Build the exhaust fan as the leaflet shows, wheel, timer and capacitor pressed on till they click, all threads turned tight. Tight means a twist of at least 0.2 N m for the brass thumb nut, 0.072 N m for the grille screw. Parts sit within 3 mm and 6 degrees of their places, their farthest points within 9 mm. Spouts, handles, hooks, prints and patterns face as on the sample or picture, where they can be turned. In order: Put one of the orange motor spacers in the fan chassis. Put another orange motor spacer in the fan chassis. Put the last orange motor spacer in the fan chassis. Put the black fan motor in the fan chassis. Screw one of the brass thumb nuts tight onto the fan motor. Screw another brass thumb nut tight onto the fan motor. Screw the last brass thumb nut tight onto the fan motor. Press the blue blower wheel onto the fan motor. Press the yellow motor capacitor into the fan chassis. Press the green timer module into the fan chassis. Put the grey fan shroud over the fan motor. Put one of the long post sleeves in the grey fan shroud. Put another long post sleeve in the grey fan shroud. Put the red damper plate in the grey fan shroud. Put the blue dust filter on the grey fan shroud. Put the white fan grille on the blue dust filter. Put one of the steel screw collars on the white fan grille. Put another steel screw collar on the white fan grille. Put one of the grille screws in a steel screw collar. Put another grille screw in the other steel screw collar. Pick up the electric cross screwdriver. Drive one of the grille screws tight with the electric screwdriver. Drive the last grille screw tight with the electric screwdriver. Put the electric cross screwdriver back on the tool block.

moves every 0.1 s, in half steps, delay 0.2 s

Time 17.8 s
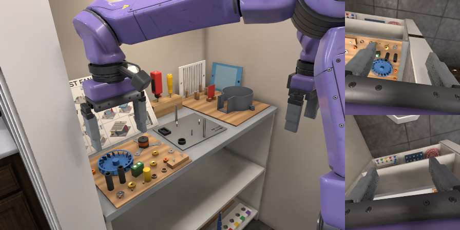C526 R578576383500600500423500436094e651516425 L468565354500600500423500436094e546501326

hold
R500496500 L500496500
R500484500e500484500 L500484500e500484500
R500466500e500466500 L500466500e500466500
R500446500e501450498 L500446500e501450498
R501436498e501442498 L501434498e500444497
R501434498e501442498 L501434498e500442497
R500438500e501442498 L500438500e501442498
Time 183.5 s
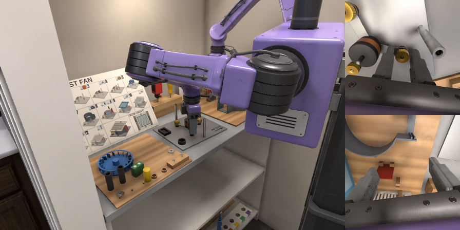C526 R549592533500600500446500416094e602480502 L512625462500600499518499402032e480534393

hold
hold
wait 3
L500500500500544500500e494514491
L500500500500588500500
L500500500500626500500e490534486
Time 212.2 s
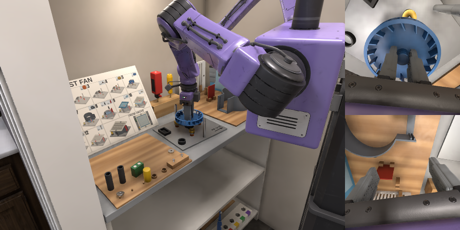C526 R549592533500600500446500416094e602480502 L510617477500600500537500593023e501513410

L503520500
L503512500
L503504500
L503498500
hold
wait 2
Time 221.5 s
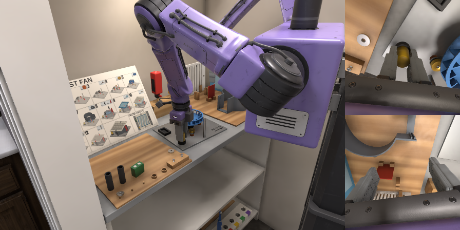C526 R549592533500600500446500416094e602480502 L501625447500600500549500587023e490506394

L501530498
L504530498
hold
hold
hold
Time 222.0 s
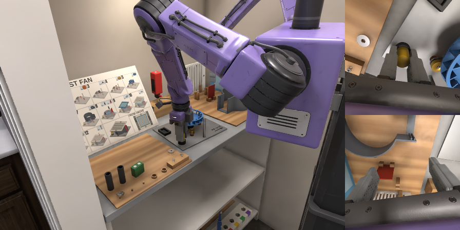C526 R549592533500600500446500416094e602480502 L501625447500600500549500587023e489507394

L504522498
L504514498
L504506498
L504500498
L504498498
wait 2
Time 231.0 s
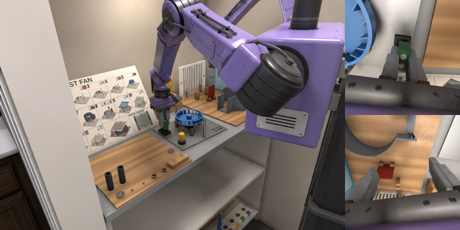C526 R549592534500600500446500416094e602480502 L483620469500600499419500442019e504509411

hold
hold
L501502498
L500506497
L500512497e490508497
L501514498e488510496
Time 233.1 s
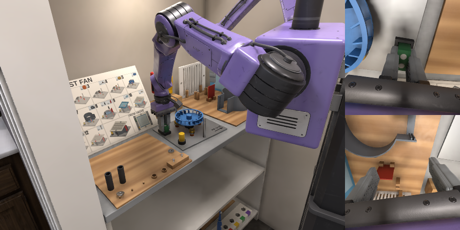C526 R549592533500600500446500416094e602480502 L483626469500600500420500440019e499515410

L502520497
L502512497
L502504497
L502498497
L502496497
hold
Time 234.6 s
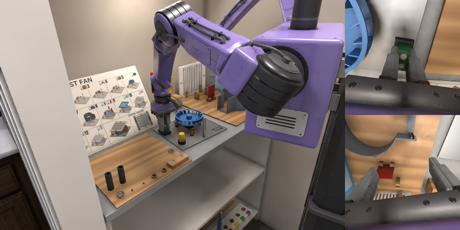C526 R549592534500600500446500416094e602480502 L483626469500600500420500440019e499514409

hold
hold
hold
R500500500500500500494 L500484500
R500500500500500500488 L501466498498500499500
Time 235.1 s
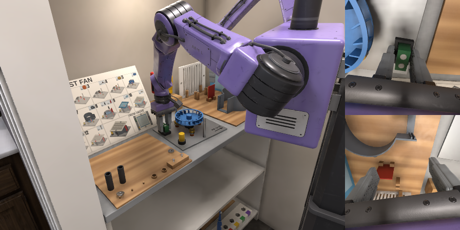C526 R549592533500600500446500416094e602480502 L483625469500600500420500440031e499514409

L501438496498502499500
L495420487500506500500
L479428453500512500500
L464448416500514500500
R500498497 L454472386498516499500
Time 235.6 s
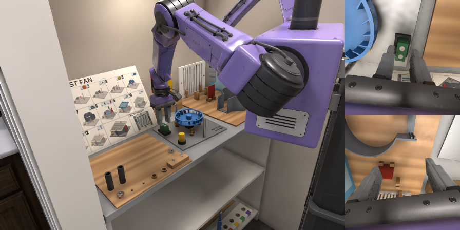C526 R549592534500600500446500416082e602480502 L482616468500600500419500442031e500508407

L447486371498514499500e460456408
L446494366498514499500
L447496364498514499500
L447498364498514499500
L447498364498516499500
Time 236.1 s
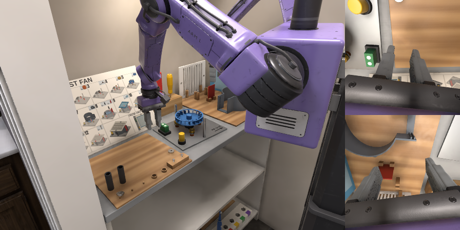C526 R548592533500600500446500416082e602480502 L473611446500600500413500450031e494498391

L446498366500514500500
R500500500 L446498366500516500500
L446496366500514500500e483494392
L449496368497514500500e487500390
L452498378497512500500e492504401
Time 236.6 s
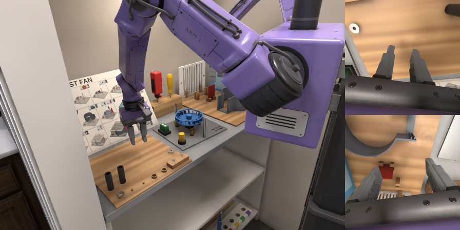C526 R549592533500600500446500416082e602480502 L462610419500600501409501459031e488493371

L459500392497512500500
L468498418
L477498442498506499500
L487498466
hold
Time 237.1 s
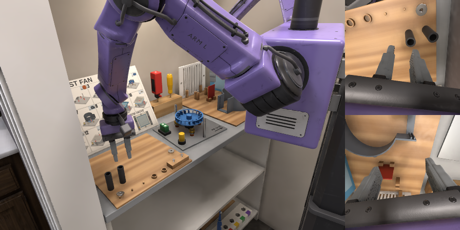C526 R549592533500600500446500416082e602480502 L453610397500600500406500467031e487494352

hold
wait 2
R501500498500498500500
R506506495500486500500
R513516489501464498500
R524528480501436496500e512506511
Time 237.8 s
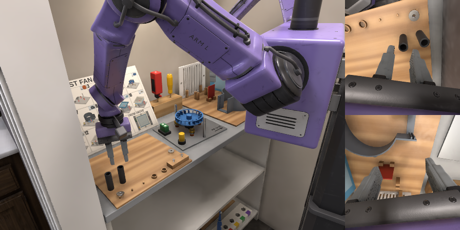C526 R549592533500600500446500416082e602480502 L452610394501600499405501468031e487494348

R531538470501410496500e515510513
R535544461500388497500e520512517 L500500500
R534546453498376499500e523514519
R532544449498372499500e524514522
R526540450499380502500e522514521
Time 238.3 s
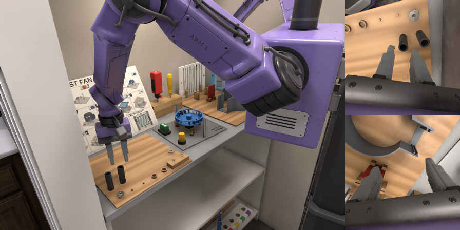C526 R553597529502600500487501401082e605482504 L452610394501600499405501468031e487494348

R520532455499398502500e518512516
R513522465499426502500e515510510
R506512477499454502500e508506506
L500500500
hold
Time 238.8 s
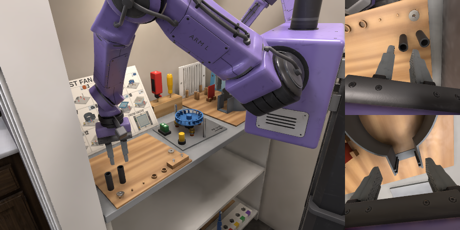C526 R558605520501600500560500420082e609484508 L452610394501600499405501468031e487494348

hold
hold
R502502501
R502514501
R500528503
R500546503
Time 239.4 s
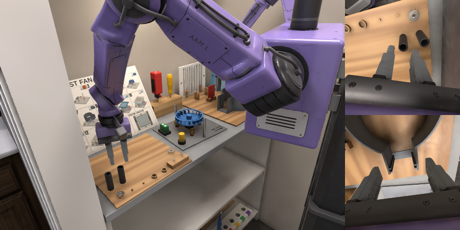C526 R558605519500600500568500426082e610485508 L452610394501600499405501468031e487494348

R499554502
R499552502
R500542500
R500526500
hold
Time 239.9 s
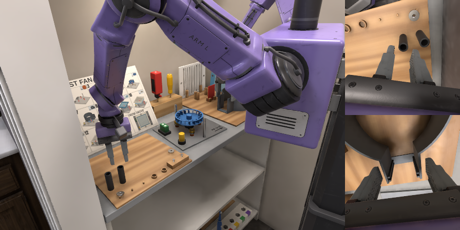C526 R558614519500600500567500426082e603488511 L452610394501600499405501468031e487494348

hold
R500500500500500500460
R500500500500500500460
R500500500500500500460
R500500500500500500490
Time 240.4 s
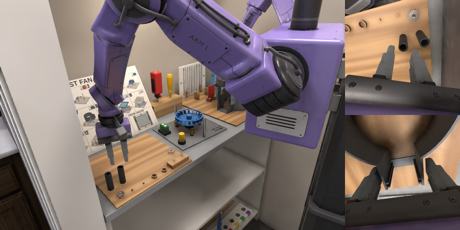C526 R558617519500600500568500426078e600489512 L452610394501600499405501468031e487494348

R500500500500500500490
R501500498500500500490
hold
hold
R500500500
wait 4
R500490500500502500500
R500480500500506500500
R500474500500516500500
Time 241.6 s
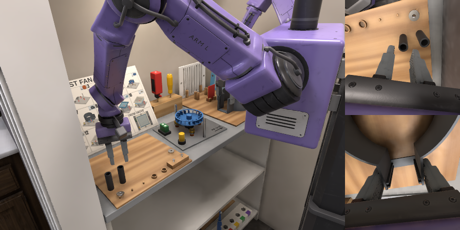C526 R558617519500600500567500426070e600489512 L452610394501600499405501468031e487494348

R500472500501528498500
R498472499501538498500
R497470498501544498500
R495472494500548500500e500478476
R491474491500550500500
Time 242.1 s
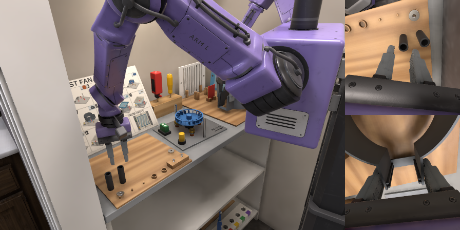C526 R558613519500600500557500418070e602486509 L452610394501600499405501468031e487494348

R489478487500550500500
R486480485500550500500
R483482483500550500500
R481482482500550500500
R481482482500550500500
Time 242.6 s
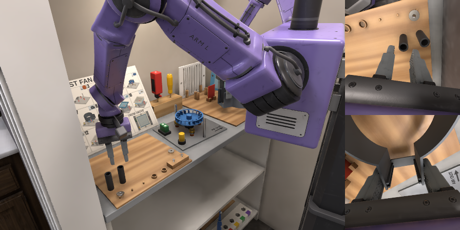C526 R556608517500600500526500404070e600482504 L452610394501600499405501468031e487494348

R483482483500550500500
R484482481500550500500
R482482480500550500500
R482482480501550498500
R481482482501550498500
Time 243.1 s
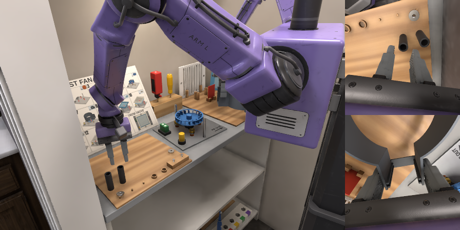C526 R553604514499600500491500400070e595479498 L452610394501600499405501468031e487494348

R481482482500548500500
R481482482500548500500
R484482481498550499500
R484482481498550499500
R482482480498550499500
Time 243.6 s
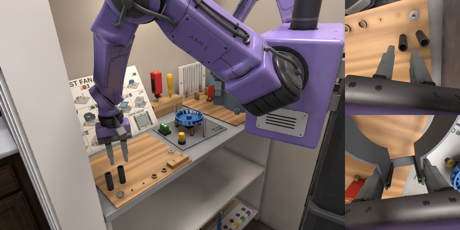C526 R549601510500600500458500409070e591476490 L452610394501600499405501468031e487494348

R481484482500550500500
R481484482500550500500
R481482482500550500500
R482480480500550500500
R481480479500548500500
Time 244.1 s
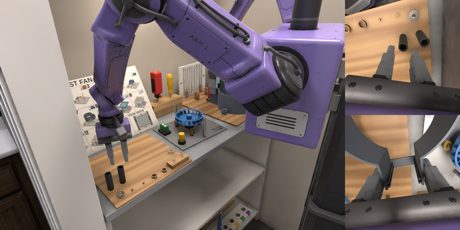C526 R545598506500600500429500430070e587474483 L452610394501600499405501468031e487494348

R481482479500548500500
R480482481499550502500e492496470
R480482481499550502500
R480480481497550500500
R482480480498550499500
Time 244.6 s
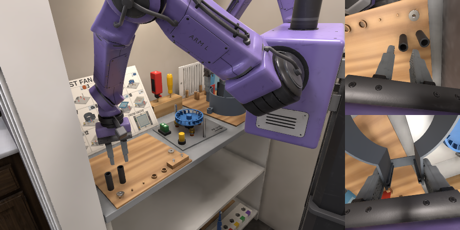C526 R541594502500600501409500458070e585473475 L452610394501600499405501468031e487494348

R482482480498550499500
R481482479500550500500
R481482479500550500500
R480480481500550500500
R481482482499550502500e497500473
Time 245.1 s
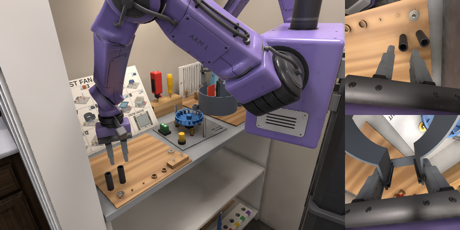C526 R538591499500600500400500492070e583472467 L452610394501600499405501468031e487494348

R482486480499550502500e500500486
R484490481499550502500e503500495
R486494485498548499500e501500498
R488496486497548500500e499502504
R488500489497548500500e497502505
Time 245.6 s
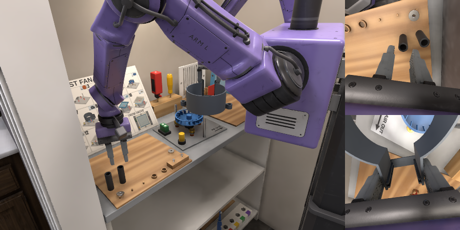C526 R534588495500600501404500528070e582472461 L452610394501600499405501468031e487494348

R491506489499550502500e494502508
R491512491500550500500e493504510
R495516494500550500500e491504513
R496518495499546502500e491506516
R498516496499540502500e490504510
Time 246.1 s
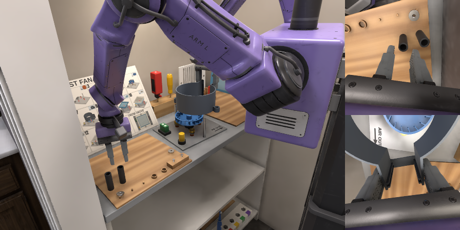C526 R531588492500600500419500558070e581473462 L452610394501600499405501468031e487494348

R500514497499530502500e489504505
R500510497499522502500e490504500
R500506500e493504500
R500502500e497502500
Re499502502
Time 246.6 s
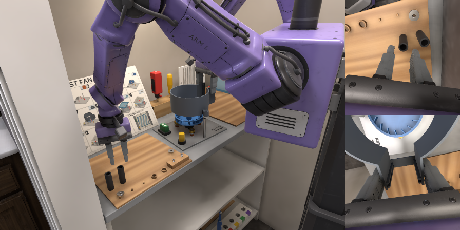C526 R531592492500600500437500578070e578474463 L452610394501600499405501468031e487494348

hold
hold
R501502498
R501506498498502499500
R502510497
R501508498
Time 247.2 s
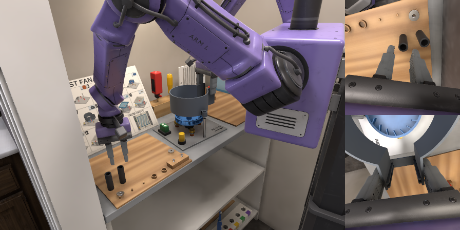C526 R531592492500600500439500579070e578474463 L452610394501600499405501468031e487494348

R501506498
R500506500
R500510500
R500512500
R500510500
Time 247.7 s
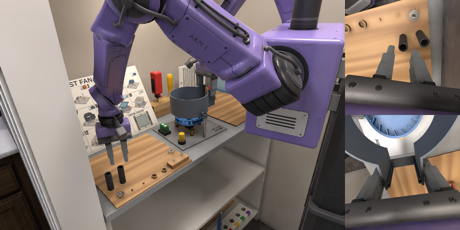C526 R531594491501600499440501580070e577475463 L452610394501600499405501468031e487494348

R500506500
hold
hold
hold
R501500498
R501504498
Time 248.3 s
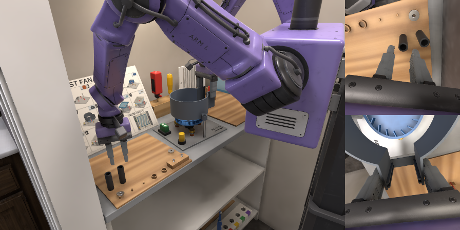C526 R531596491501600499440501580070e575475464 L452610394501600499405501468031e487494348

R501510498
R500512500
R500514500
R500514500
R500514500
R500514500500498500500
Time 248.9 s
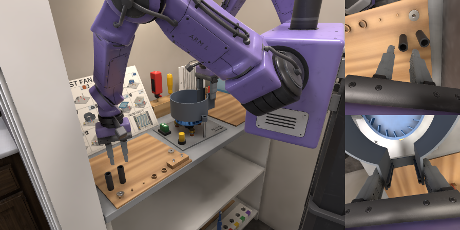C526 R531598491501600499440501580070e574476465 L452610394501600499405501468031e487494348

R500514500
R500498500500500500500
hold
hold
hold
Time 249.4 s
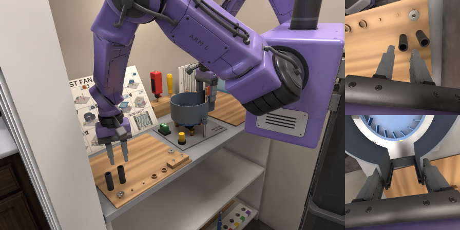C526 R531601491501600500439501579070e572477465 L452610394501600499405501468031e487494348

hold
hold
hold
R501496498
R501492498
hold
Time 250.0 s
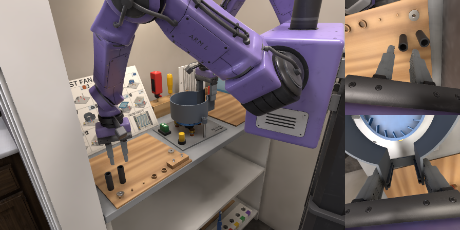C526 R531600491501600500439501580070e572477465 L452610394501600499405501468031e487494348

hold
hold
R500498500
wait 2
R500500500
R500506500
R500510500497500500500
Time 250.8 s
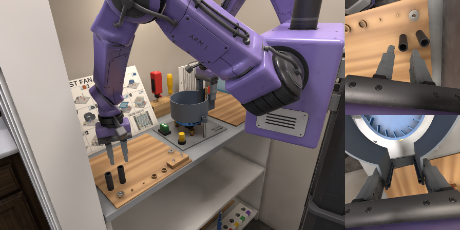C526 R531599491501600500439501580070e573477465 L452610394501600499405501468031e487494348

R500514500
R500514500
R501516498
R501496498
hold
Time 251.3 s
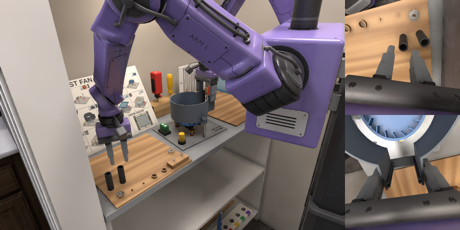C526 R531601492501600497439503580070e572477467 L452610394501600499405501468031e487494348

hold
hold
hold
hold
R501494498
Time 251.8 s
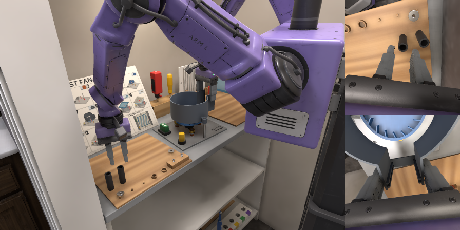C526 R531600491501600499439501580070e572477465 L452610394501600499405501468031e487494348

R501490498
hold
hold
hold
hold
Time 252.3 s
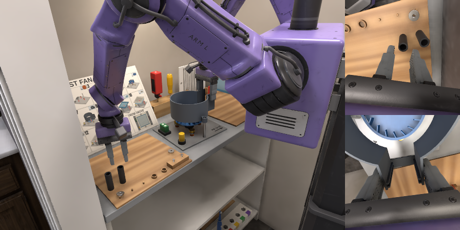C526 R531599491501600499440501580070e573477465 L452610394501600499405501468031e487494348

R500502500
R500506500499498502500
R500510500
R500512500500498500500
R501514498
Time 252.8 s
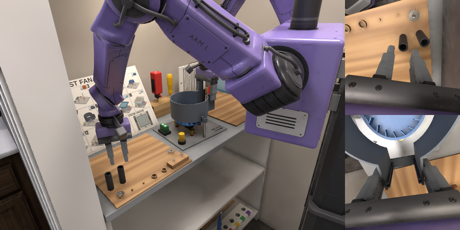C526 R531600492501600499439501579070e573477465 L452610394501600499405501468031e487494348

R501516498
R501516498
R501514498
R501514498
R501514498
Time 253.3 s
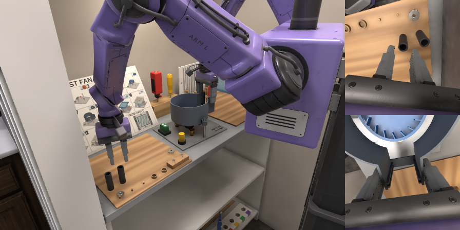C526 R531603492501600499439501579070e571478466 L452610394501600499405501468031e487494348

R501514498
R501514498
R501514498
R501514498
R501514498
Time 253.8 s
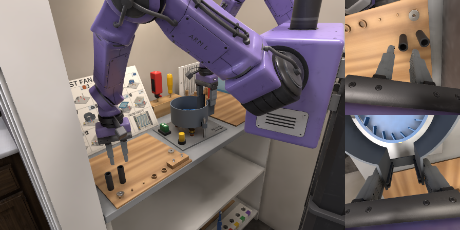C526 R531606492501600499439501579070e569480467 L452610394501600499405501468031e487494348

R501514498
R501514498
R501514498
R501514498
R501514498
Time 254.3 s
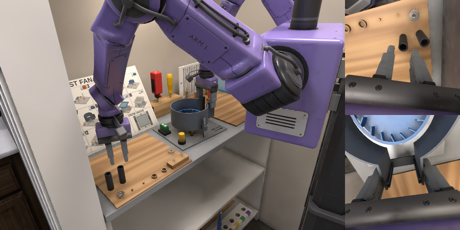C526 R531609492501600499439501579070e567481469 L452610394501600499405501468031e487494348

R501514498
R501514498
R501516498
R501514498
R501514498
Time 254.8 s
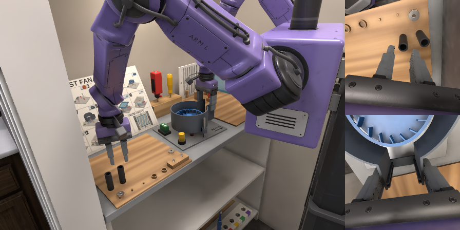C526 R531612492501600499439501579070e565483470 L452610394501600499405501468031e487494348

R501514498
R501516498
R501514498
R501514498
hold
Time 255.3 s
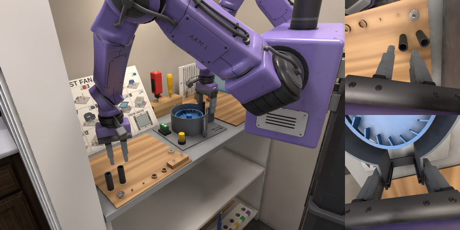C526 R531615492501600499439501579070e563485471 L452610394501600499405501468031e487494348

hold
hold
hold
R501500498500498500511
hold
hold
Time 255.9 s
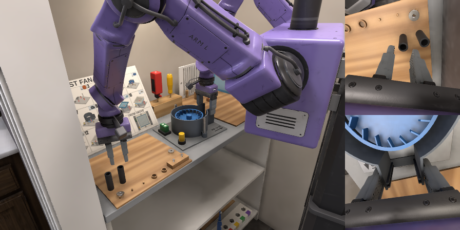C526 R531617492501600499439501579070e561486472 L452610394501600499405501468031e487494348

R500500500500500500500
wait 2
R500484500 L500506500500504500500
R500466500 L500512500500510500500
R500438500 L500522500502516501500
R501420506500498500500 L500532500502520501500
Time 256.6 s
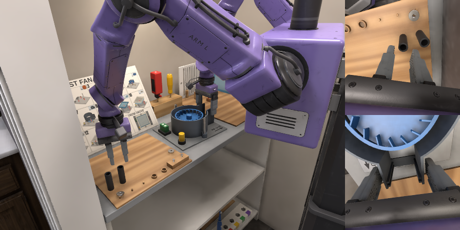C526 R531616491501600499439501579081e561486472 L452610394501600499405501468031e487494349

R509420536 L500542500502516501500
R518434572500496500495 L502548501
R525458606500496500500 L502546501
R529480629500494500483 L500538503
R532494638
